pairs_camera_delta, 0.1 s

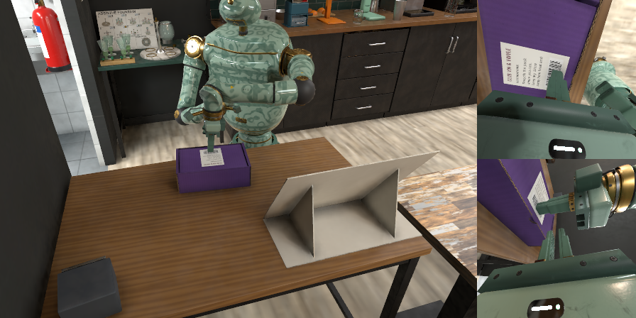R -120 -110 1273, -28 66 -70, 2 -73 -69, 10. L -100 -39 1232, -9 85 52, -14 -53 83, 0. Base. Camera 739, -1 -83 -55

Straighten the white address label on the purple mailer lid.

R: position x=+0 y=+0 z=+0 | L: position x=+0 y=+4 z=+3 rotation rx=+0.3 ry=+0.1 rz=-0.1 | base forward=+0 left=+0 turn_left=+0.0
